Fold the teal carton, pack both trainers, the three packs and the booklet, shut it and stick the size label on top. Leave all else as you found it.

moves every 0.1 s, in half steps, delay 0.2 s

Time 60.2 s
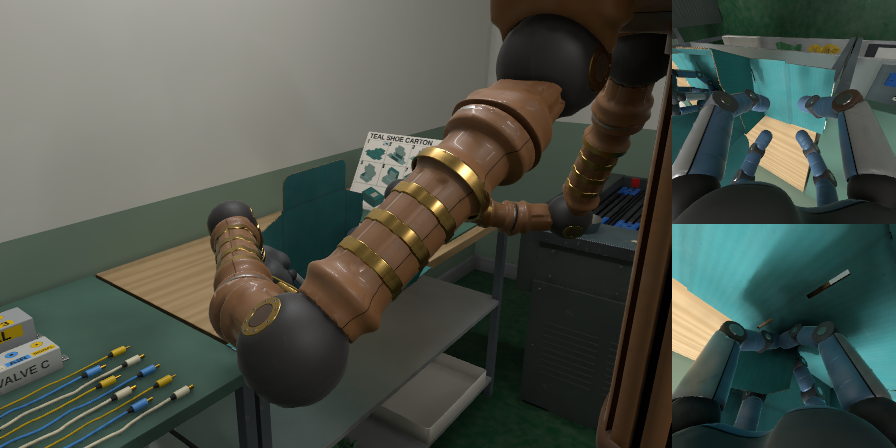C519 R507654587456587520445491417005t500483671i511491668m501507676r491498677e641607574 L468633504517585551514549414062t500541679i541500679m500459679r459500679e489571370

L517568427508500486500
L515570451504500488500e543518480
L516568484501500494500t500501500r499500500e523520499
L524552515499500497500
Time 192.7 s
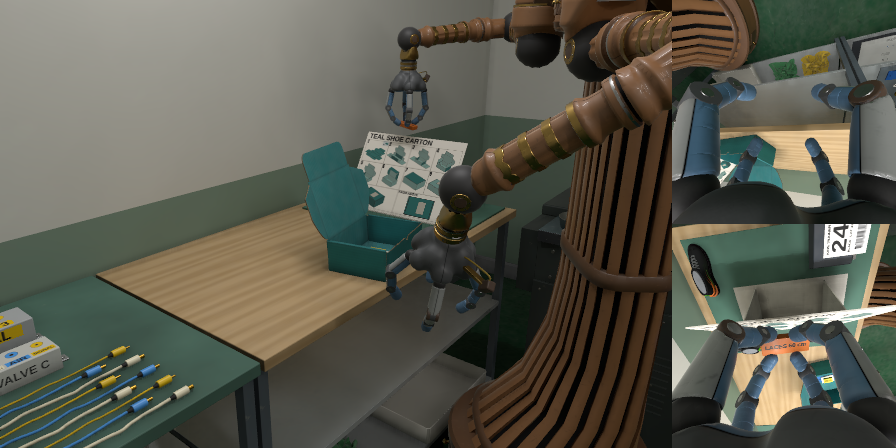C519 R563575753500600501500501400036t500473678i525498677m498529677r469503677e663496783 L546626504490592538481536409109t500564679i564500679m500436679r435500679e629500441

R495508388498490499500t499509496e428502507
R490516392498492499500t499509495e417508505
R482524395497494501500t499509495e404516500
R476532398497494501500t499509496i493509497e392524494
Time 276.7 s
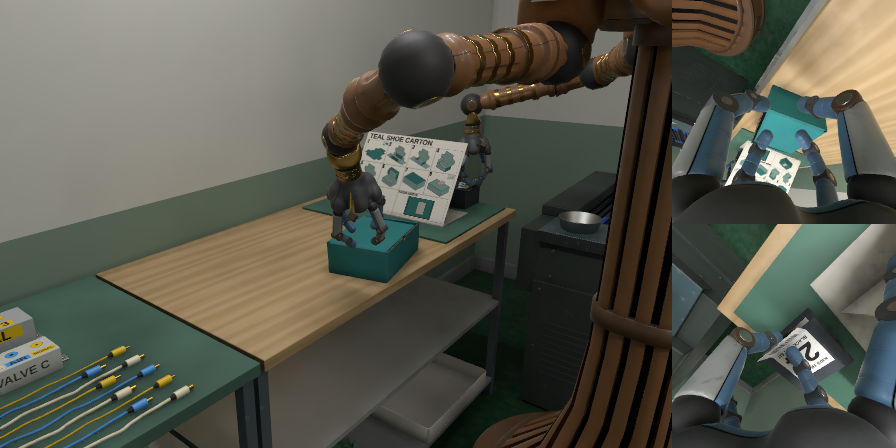C519 R627632754508599493423511563012t500485679i645500658m500517679r356500659e717533726 L516616575519592535429538440059t500540679i539500679m500461679r461500679e530511458

Rt500506500m500495500
Rt500505500m500495500
Rt500504500m500494500
Rt500504497i499500501m500493496r499500499
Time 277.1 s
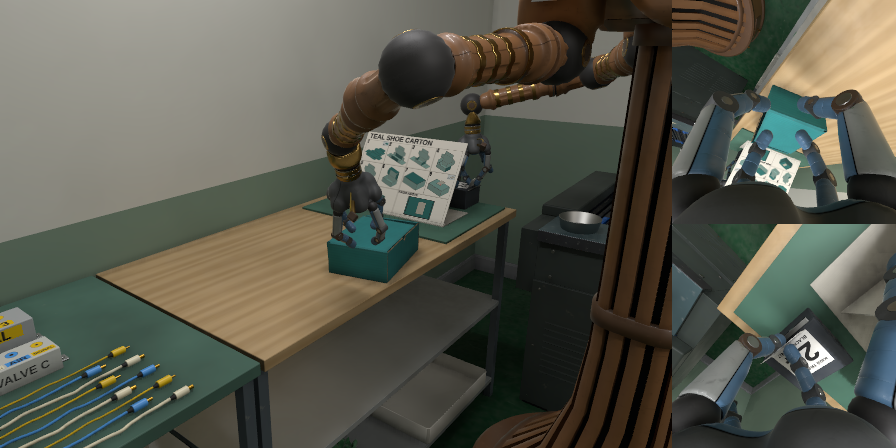C519 R627632754508599493423511563002t500491679i646500658m500512680r356500659e717533726 L516616575519592535429538440059t500540679i539500679m500461679r461500679e530511458

Rt500509493i495500505m500485490r503500502
Rt500514490i492500506m500479484r507500505
R500486500t500512492i492500506m500480486r508500507
R495470504499500497500i492500506m500481488r506500504e483482507
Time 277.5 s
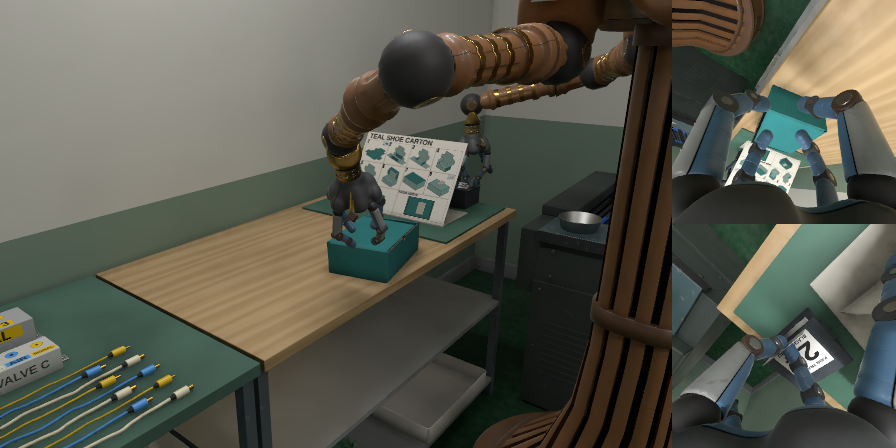C519 R627632754508599493423510563000t500494677i644500660m500510679r360500662e717533726 L516616575519592535429538440059t500540679i539500679m500461679r461500679e530511458

R493462508497500496500i492500505r504500502e475476509
R492460507497500496500i492500505r504500503e478480506
R491458509500500500500i492500505r508500505e485478506
R490454510503500504500i492500505
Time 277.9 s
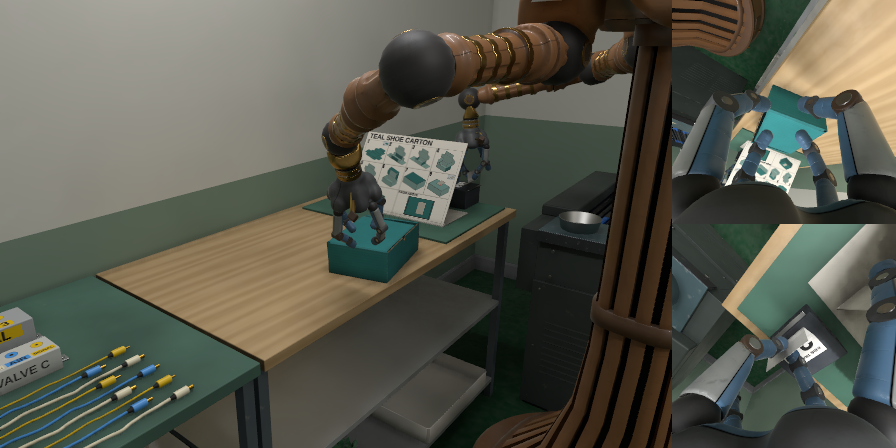C519 R626625755510599492423513563000t500495677i632500668m500509678r369500669e715529727 L516616575519592535429538440059t500540679i539500679m500461679r461500679e530511458

R493450512505500507500i492500505r503500501
R500446516508500511500i491500504r502500501
R515444522511500513500i491500504r503500502
R532444524512500516500r505500503e562474490
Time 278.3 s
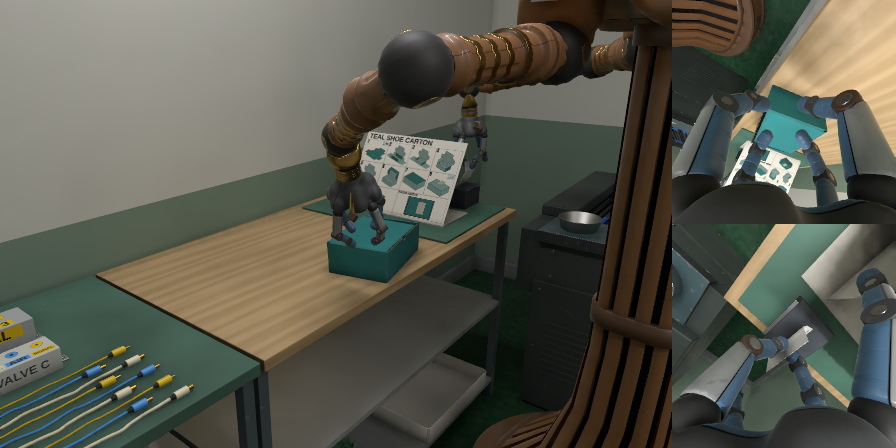C519 R624615758506600495423508563000t500495677i623500673m500509678r376500673e715524727 L515616575519592535429538440059t500540679i539500679m500461679r461500679e530511458

R549456502511500517500r503500501e585476482
R561472472514500517500e603494469
R567484448514500517500t500510494r501500500e611504460
R565490435513500518500r503500501e611510451
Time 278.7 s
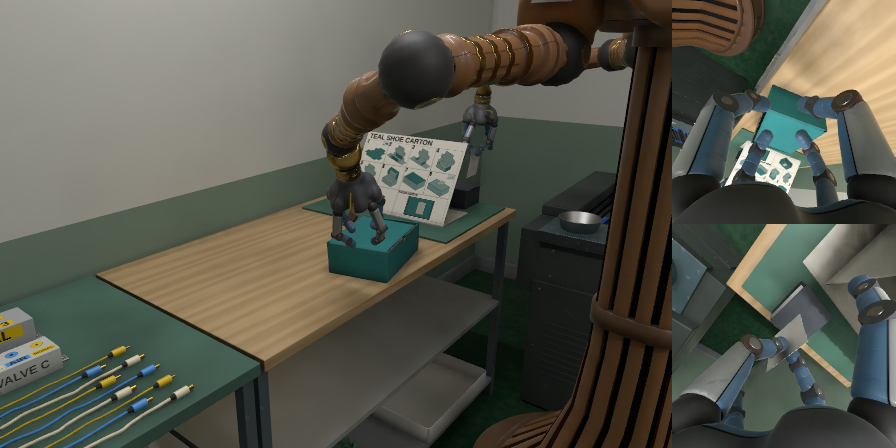C519 R631605760495600505423493563000t500495677i616500676m500509678r380500676e730518725 L516616575519592535429538440059t500540679i539500679m500461679r461500679e530511457

R561496429513500518500e608520443
R557496424513500518500r504500502e606524435
R557498420513500518500e601526427
R555498420513500518500e598524421
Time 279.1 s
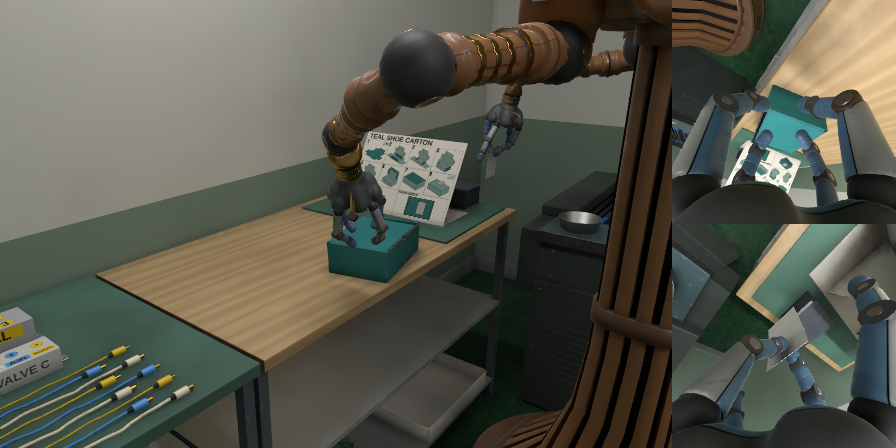C519 R644603746482597516425476561000t500495677i616500677m500509678r382500676e755520714 L516616575519592535429538440059t500540679i539500679m500461679r461500679e530511458

R536498447509500512500e562520445
R513498480
R501502498
hold
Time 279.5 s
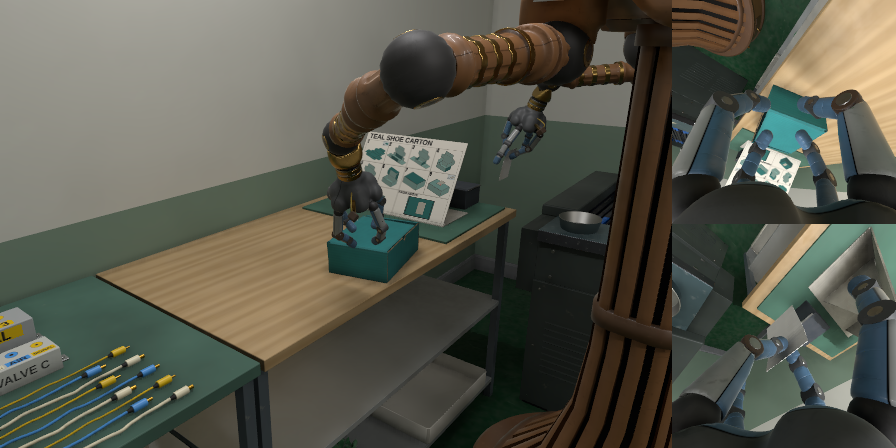C519 R653602732471592525429462559000t500495677i616500677m500509678r384500677e775525698 L516616574519592535429538440059t500540679i539500679m500461679r461500679e529511458

R499500497
R477498471496498498500
R447498439494496494500
R428500422493494492500e415506565
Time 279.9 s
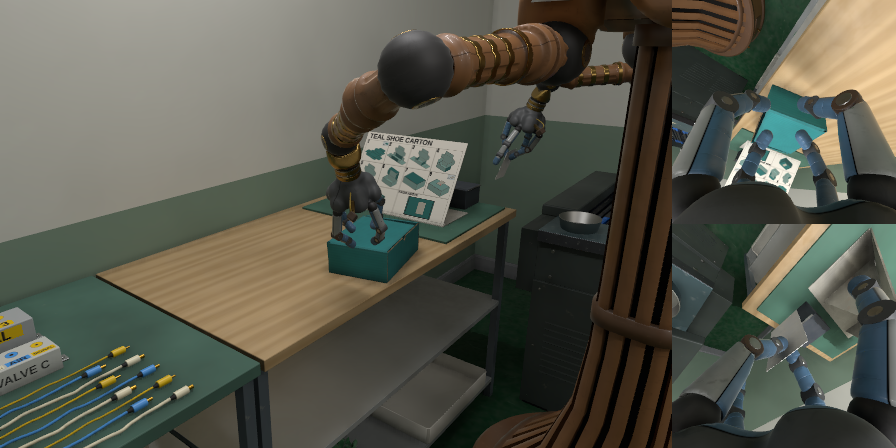C519 R652602732472593524428463559000t500495677i616500677m500509678r384500677e775526698 L515616575519592535429538440059t500540679i539500679m500461679r461500679e529511458

R422502421494494490500e401506569
R423502420494494490500e394508565
R426502419493496492500e391508559
R429502421493496492500
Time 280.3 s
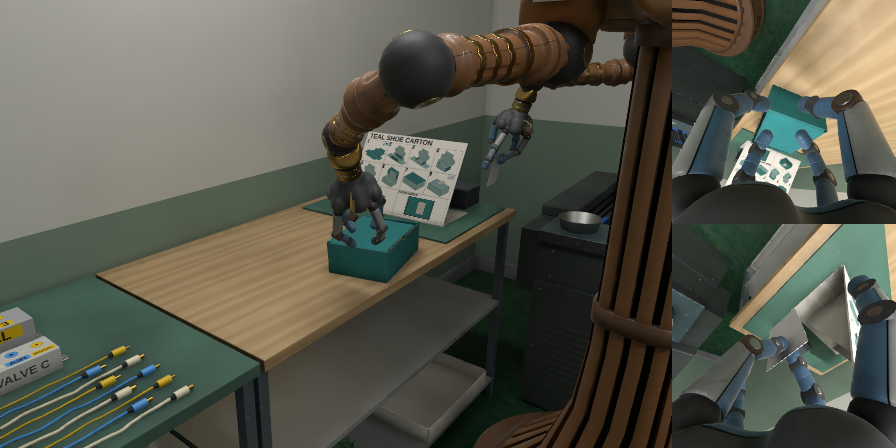C519 R636603715477596518424471558000t500495677i616500677m500509678r384500677e759527710 L516616575519592535429538440059t500540679i539500679m500461679r461500679e529511458

R428502422493494492500
R426500423491494491500e370512539
R422500426493494492500e365508531
R421502428498494499500e379518518
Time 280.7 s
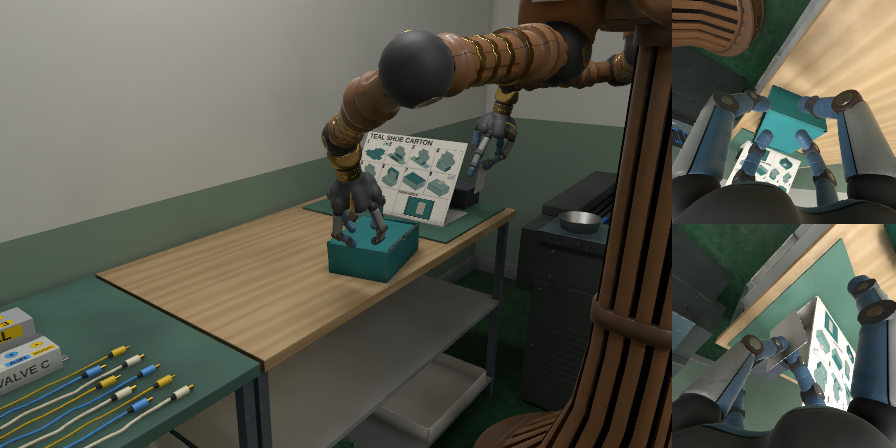C519 R620604698483598512420479556000t500495677i616500677m500509678r384500677e734530722 L516616575519592535429538440059t500540679i539500679m500461679r461500679e529511458

R420502429502496508500e393524508
R422500430506496515500e402522501
R421498432508494518500
R419500436510494519500
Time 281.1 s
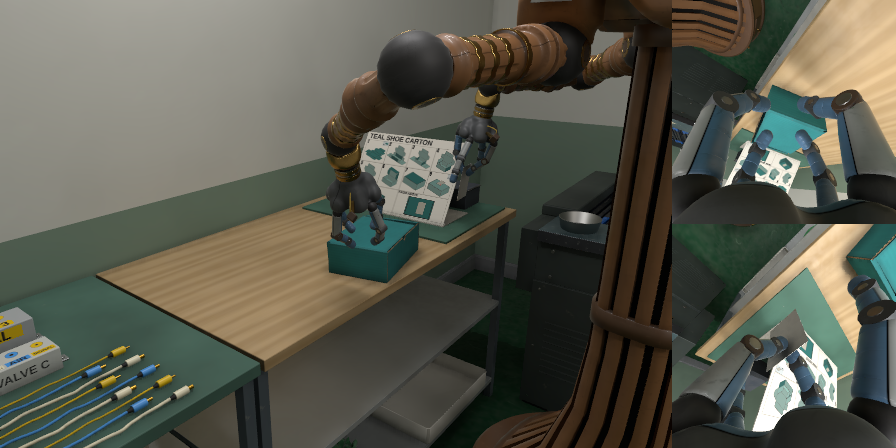C519 R601604682482598512418479554000t500495677i616500677m500509678r384500677e707533727 L515616575519592535429538440059t500540679i539500679m500461679r461500679e530511458

R416500436511494522500
R415500438511494522500e406522481
R417500439510494519500e407516479
R417500439512494520500e406520472
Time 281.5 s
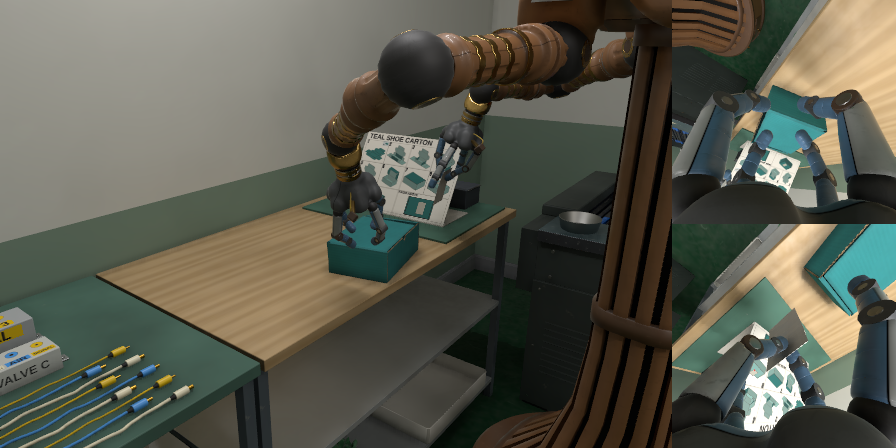C519 R582604668468593518420464548000t500495677i616500677m500509678r384500677e685539724 L515616575519592535429538440059t500540679i539500679m500461679r461500679e530511458

R418500437511496522500e409520467
R416500436509496521500e412520461
R415500438509494521500e415516459
R416500441511494522500e418518453
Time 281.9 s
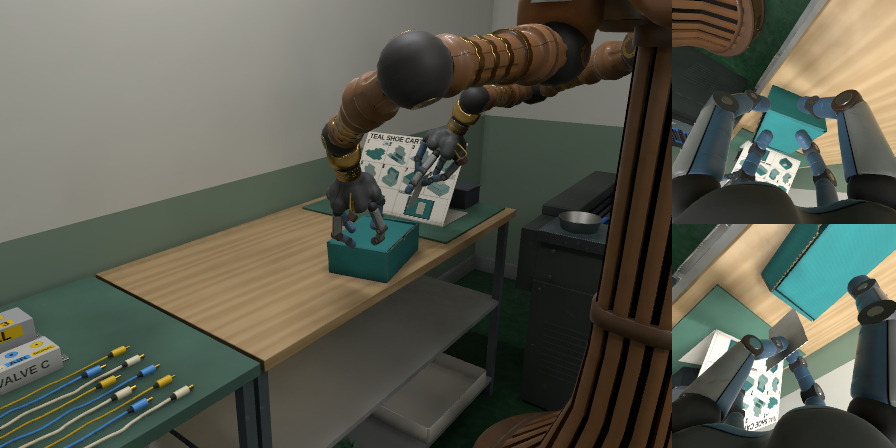C519 R562604654455586524425449542000t500495677i616500677m500509678r384500677e663543718 L515616575519592535429538440059t500540679i539500679m500461679r461500679e530511458

R417500439511494522500e420516450
R415500438511494522500e422512446
R418500442512494520500e428510447
R448500462508496514500e454506464
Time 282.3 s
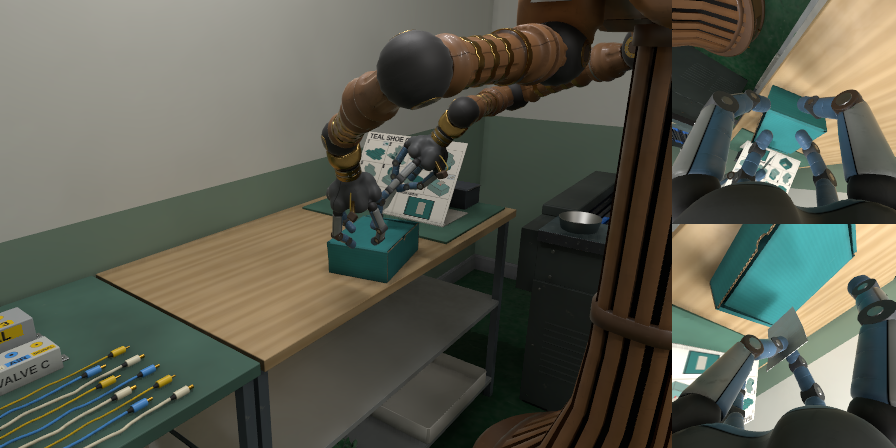C519 R542604640443577528431436535000t500495677i616500677m500509678r384500677e644546708 L515616575519592535429538440059t500540679i539500679m500461679r461500679e530511458

R483498486502498508500
hold
hold
hold
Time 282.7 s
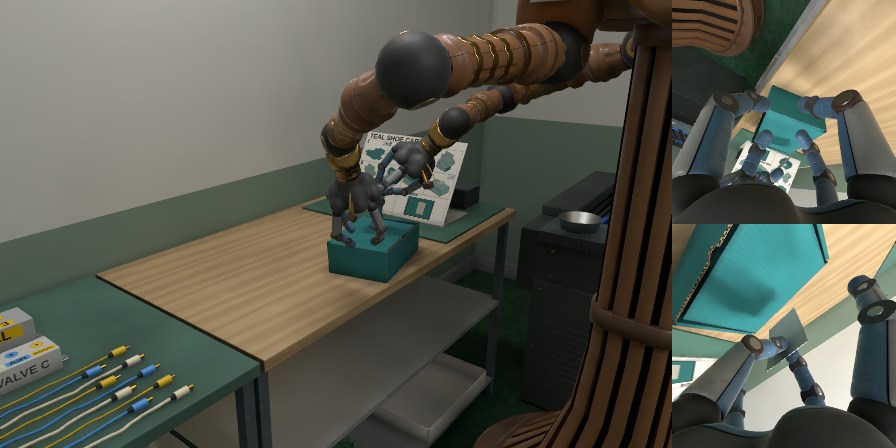C519 R532604633436571530436429530000t500495677i616500677m500509678r385500677e633548699 L515616575519592535429538440059t500540679i539500679m500461679r461500679e529511458

hold
R495526502503500506500
R491552504505500512500e504530488
R496558503505500512500e503532486
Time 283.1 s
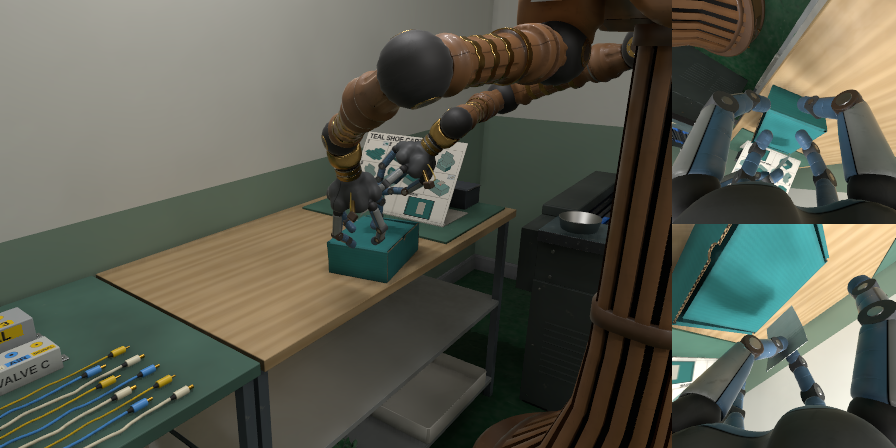C519 R532605634435570530437429530000t500495677i616500677m500509678r385500677e634548700 L515616575519592535429538440059t500540679i539500679m500461679r461500679e530511458

R501548503504500509500e504526488
R507542499
R514536496
R517532493
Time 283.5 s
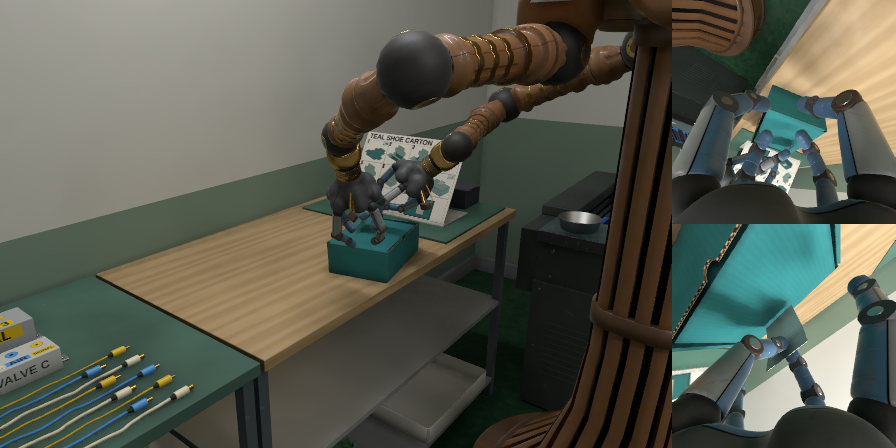C519 R530617634431564533442423528000t500495677i616500677m500509678r385500677e635554698 L515616575519592535429538440059t500540679i539500679m500461679r461500679e530511458

R521530491e502516492
R521532491e502514492
R517530493498500499500e503516490
R512524495496500491500
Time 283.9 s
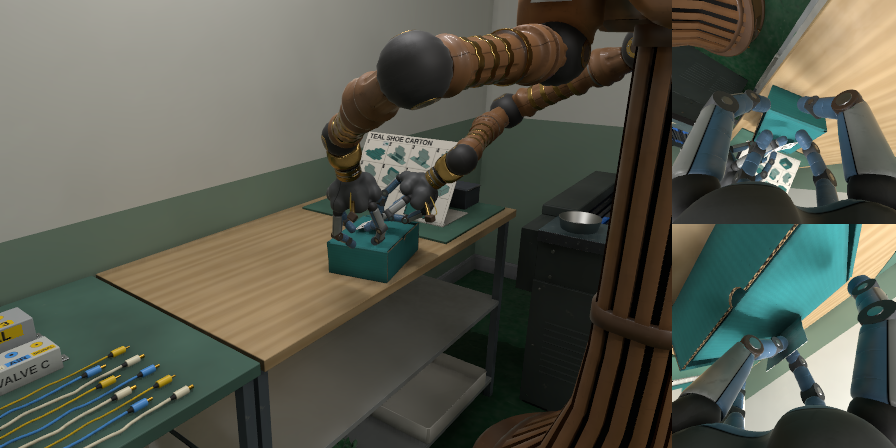C519 R533624633431564533442423527000t500495677i616500677m500509678r385500677e637559696 L515616575519592535429538440059t500540679i539500679m500461679r461500679e530511458

R505516498492500482500
R499508502487500470500
R495502504482500463500e478470502
R494496506481500460500
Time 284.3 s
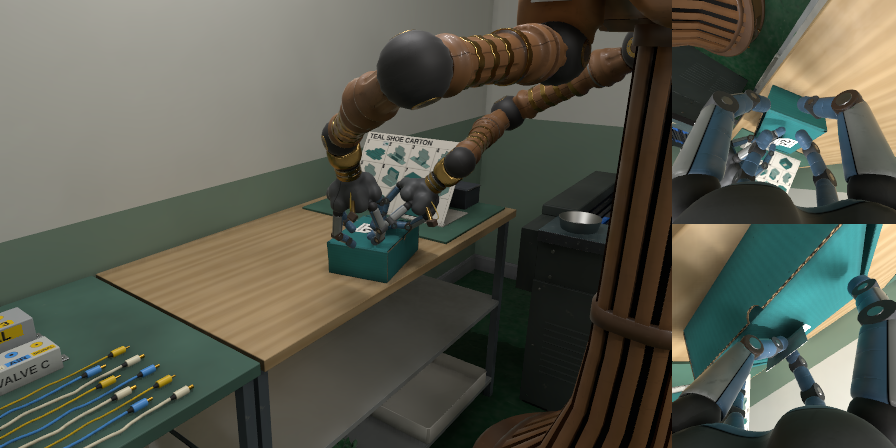C519 R535630632437572530435431531000t500495677i616500677m500509678r385500677e637560696 L515616575519592535429538440059t500540679i539500679m500461679r461500679e529511458

R493494505479500459500
R494496503479500459500
R494496503481500460500
R491494504481500460500
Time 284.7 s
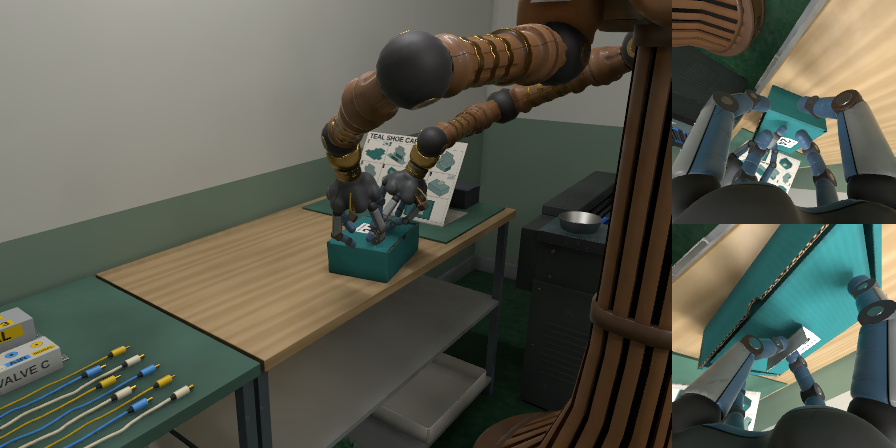C519 R534631633462591518418458539000t500494677i616500677m500509678r385500677e633555696 L515616575519592535429538440059t500540679i539500679m500461679r461500679e529511458

R490494506480500457500e454478468
R490496506481500460500e450478462
R493496505482500463500
R496496503489500478500
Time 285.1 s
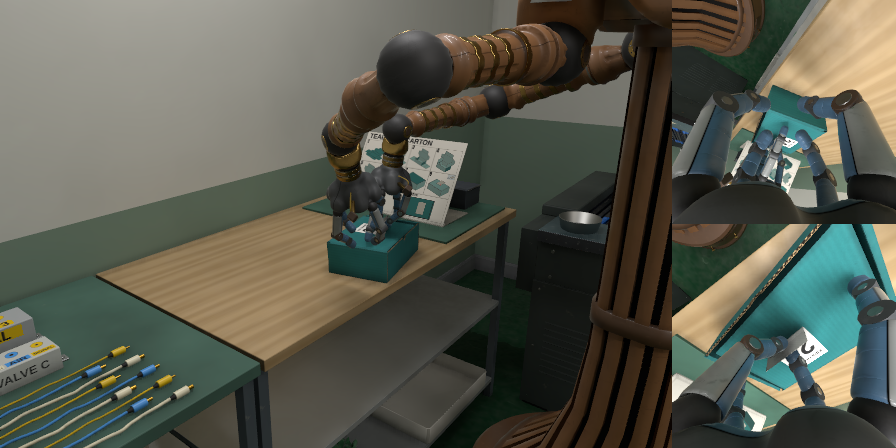C519 R533630633493600504410492543000t500494677i616500677m500509678r385500677e625551691 L515616575519592535429538440059t500540679i539500679m500461679r461500679e530511458

R502496501497500494500
hold
R504498500
Rt500508495m500486491
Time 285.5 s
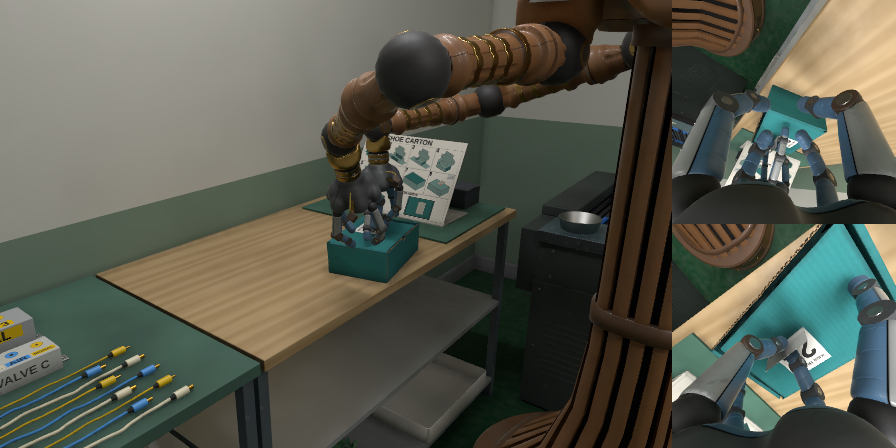C519 R532630633506600497410507543000t500494677i616500677m500509678r385500677e619549686 L515616575519592535429538440059t500540679i539500679m500461679r461500679e530511458

Rt500503498m500495497
Rt500499500m500501500
Rt500499500m500501500
Rt500498500m500502500
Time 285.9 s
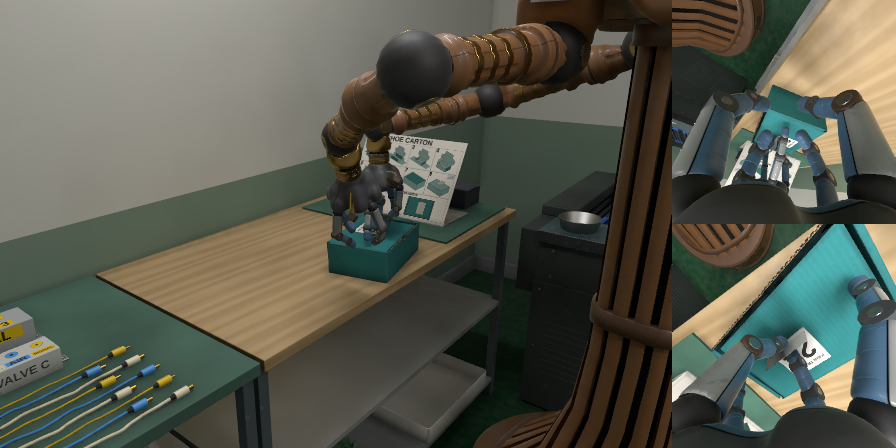C519 R532630633506600497410507543000t500494677i616500677m500509678r385500677e619549686 L515616575519592535429538440059t500540679i539500679m500461679r461500679e530511458

Rt500497500m500502500
Rt500495500i502500499m500504500r498500499
Rm500502500
Rt500497500
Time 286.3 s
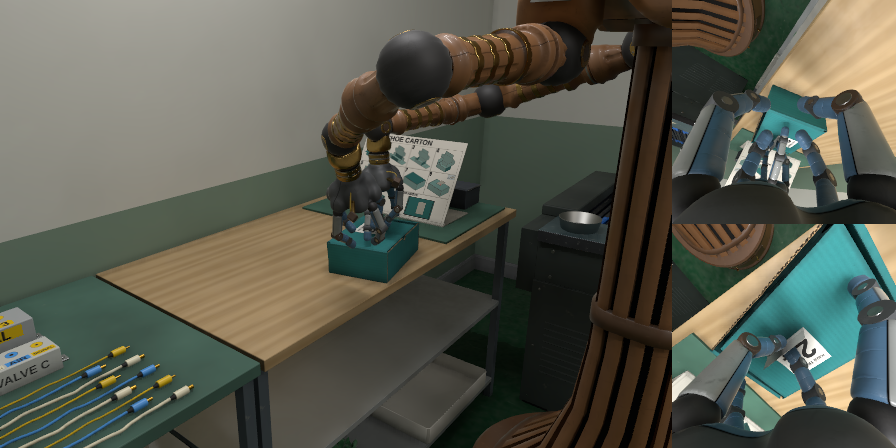C519 R532630633506600497410507543001t500491677i616500677m500511678r385500677e619549686 L515616575519592535429538440059t500540679i539500679m500461679r461500679e530511458

Rt500498500
Rt500495500i507500497m500503500r493500496
R504500500497500494500t500494501i515500492r483500490
R505502498493500487500t500493501i517500490m500504501r481500488
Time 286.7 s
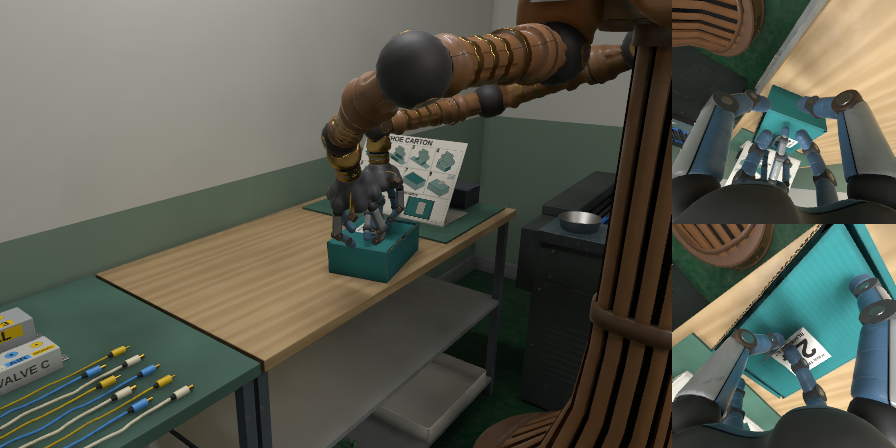C519 R532630633506600497410507543006t500487677i617500676m500513678r383500677e619549686 L515616575519592535429538440059t500540679i539500679m500461679r461500679e530511458

R506502497493500487500t500492501i516500489m500506501r481500487
R509502496496500491500t500492501i513500491m500506501r487500490
R509504496498500495500t500491501m500510501r492500494
R510506499i506500495m500509502r495500496
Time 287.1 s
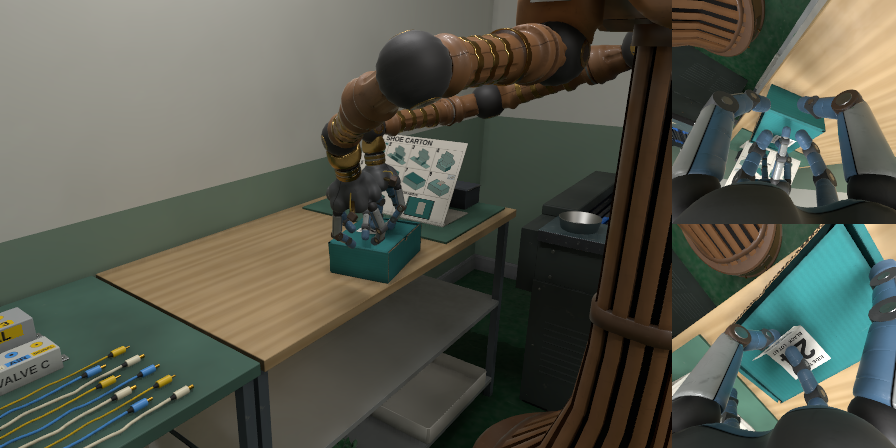C519 R533631633514599493411516542019t500478678i636500665m500517678r361500663e617549683 L515616575519592535429538440059t500540679i539500679m500461679r461500679e530511458

R511504497t500491500i504500497m500514502
R512502495t500494500m500514503
R512502495t500496500m501516502
R511502497m501515502
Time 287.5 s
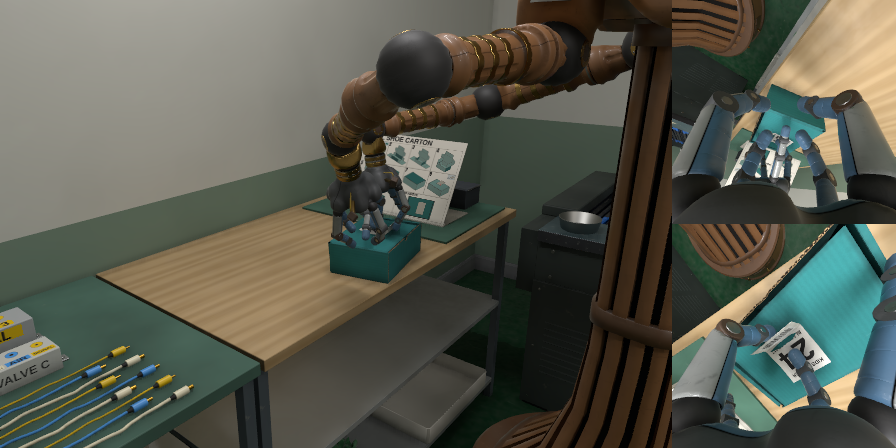C519 R534632632516598492411517542036t500468679i645500658m499524677r355500658e617550683 L516616575519592535429538440059t500540679i539500679m500461679r461500679e530511458

R511502497t500497500m501519503
R511500497m501518503
R511500497t500493500m501522504
R511500497t500496500m501520504
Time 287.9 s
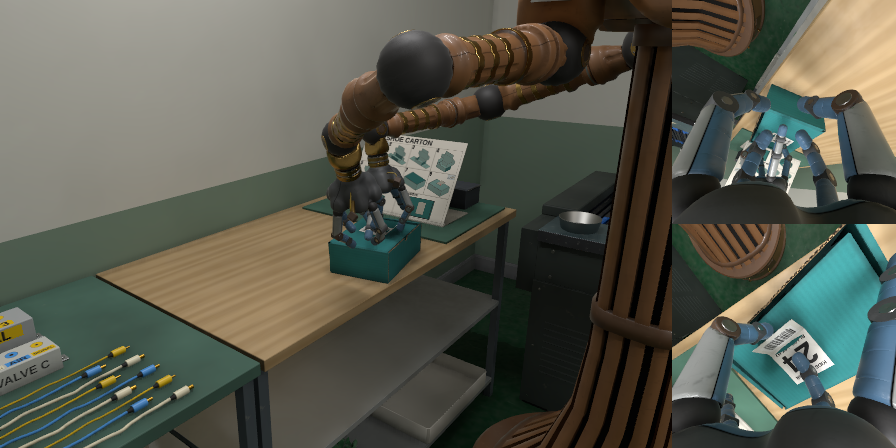C519 R536631631516599493411517542049t500465679i646500658m500533676r355500658e618551683 L516616575519592535429538440059t500540679i539500679m500461679r461500679e530511458

R508500498t500495500m501521504
R504500500t500498500m501517504
R498492504501500503500m501515504
R492478507503500506500t500503500m500509503e496482507
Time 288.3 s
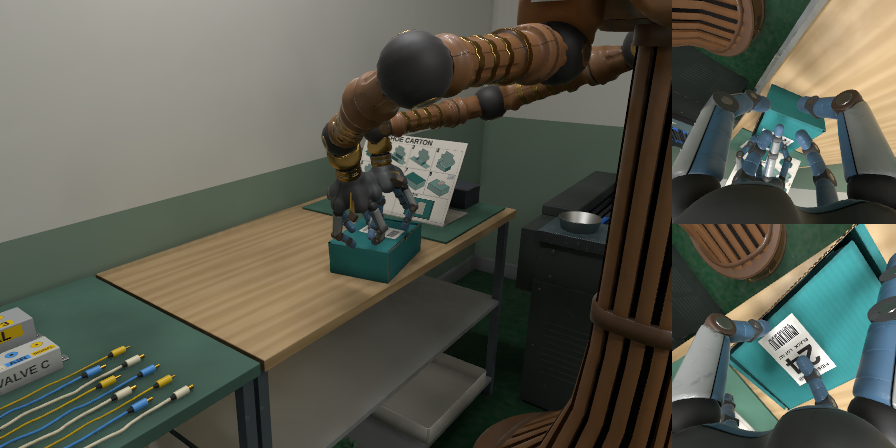C519 R538631630515599493411517542065t500459679i646500658m500544677r355500658e619551684 L516616575519592535429538440059t500540679i539500679m500461679r461500679e529511458

R486460508505502512500m500493501e496474512
R484448509506500515500t500503499m499492498e498472512
R491464504504500509500t500513495i497500503m500477493r505500504
R499488502t500500501i500500499m500496499r499500499
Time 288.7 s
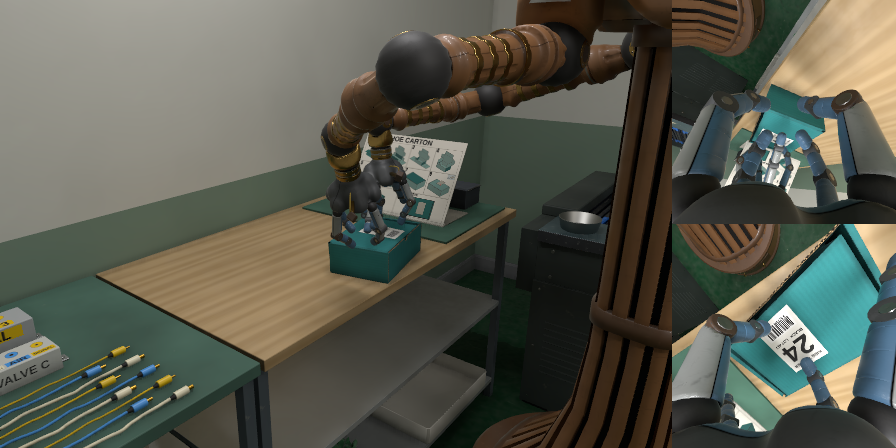C519 R535625632509600496410510543068t500461679i646500658m500549680r355500658e619548687 L515616575519592535429538440059t500540679i539500679m500461679r461500679e529511458

Rt500497501i501500499m500498501
R502498501t500498501i501500499m500500501r498500498
Rt500511495i495500504m500483494r505500504
Rt500499500i499500500m500499500r499500500
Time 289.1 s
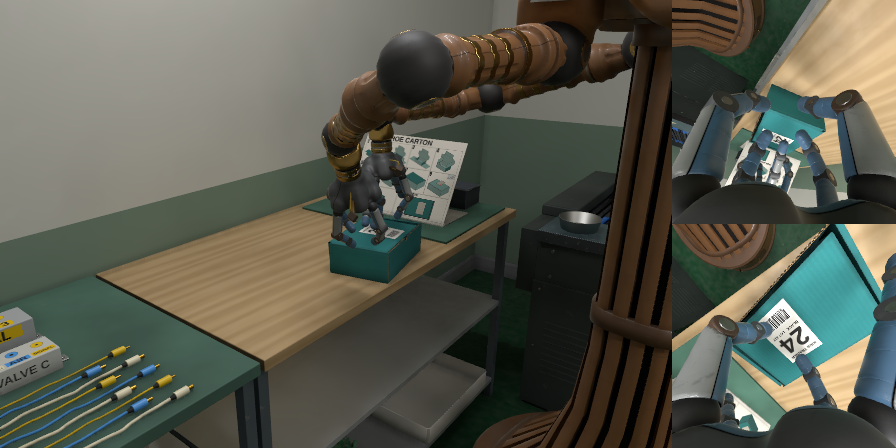C519 R534622633506600497410507543057t500463678i646500658m500540678r355500658e619545688 L515616575519592535429538440059t500540679i539500679m500461679r461500679e530511458

R504496500t500494502i502500499m500504502
R506496501
hold
Rm500501501
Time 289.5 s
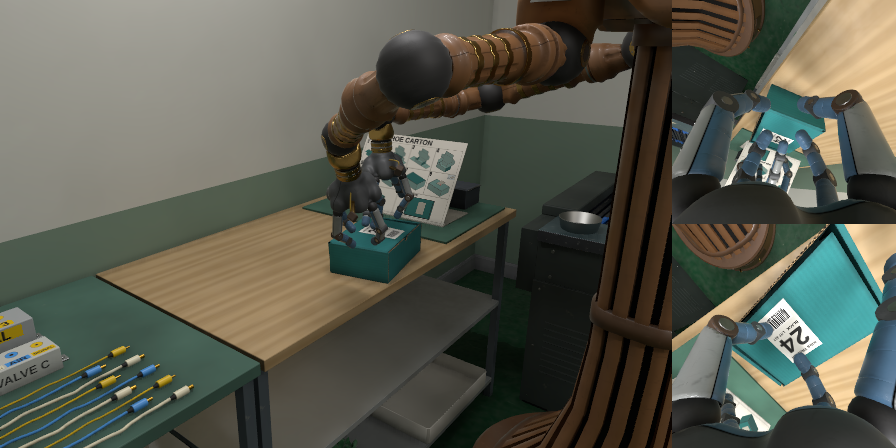C519 R534622633506600497410507543054t500463678i645500658m500537678r354500658e620545688 L515616575519592535429538440059t500540679i539500679m500461679r461500679e530511458

R503498499
hold
R499512502503502504500t500496500m500504500
R494534506504506509500
R493546505504508509500t500496500m500504500
R495540504503504506500
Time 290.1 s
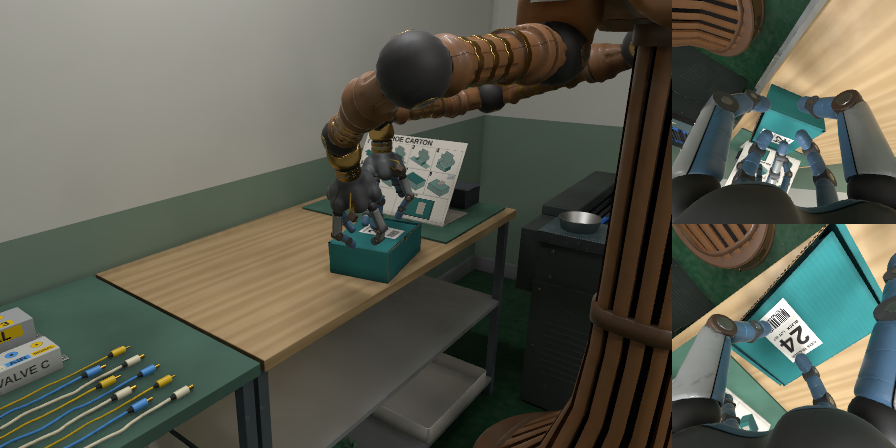C519 R534623633505600498410506544059t500460679i646500657m500539679r354500657e620546688 L515616575519592535429538440059t500540679i539500679m500461679r461500679e530511458

R499530502502502505500
R504524500e500508496
R505516498
Rm500502502
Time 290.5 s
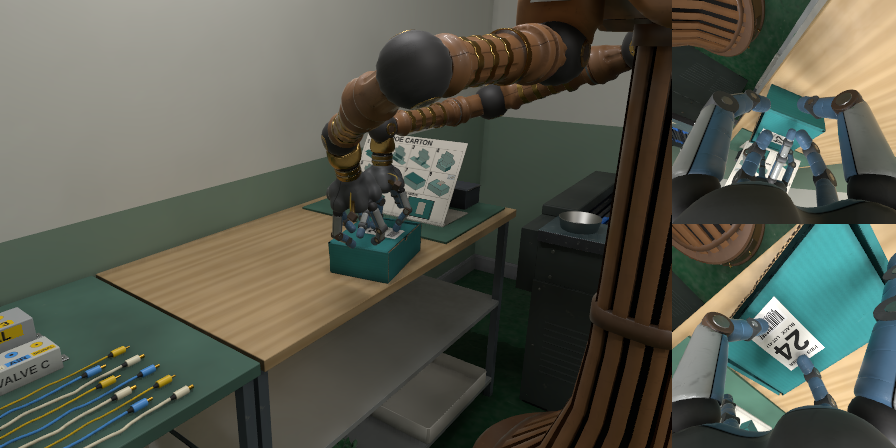C519 R532632634500600500412500547067t500456679i646500657m500543678r354500657e621551687 L515616575519592535429538440059t500540679i539500679m500461679r461500679e530511458

Rm500503502
Rm500503503
Rm500504503
hold
